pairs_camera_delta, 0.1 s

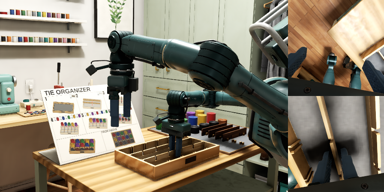R 120 216 1224, -1 99 15, -67 -12 73, 20. L -64 60 895, -2 99 16, 21 -15 97, 110. Base. Camera 443, 2 -99 -16

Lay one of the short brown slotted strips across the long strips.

R: position x=+1 y=-16 z=-1 | L: position x=+0 y=+0 z=+0 | base forward=+0 left=+0 turn_left=+0.0
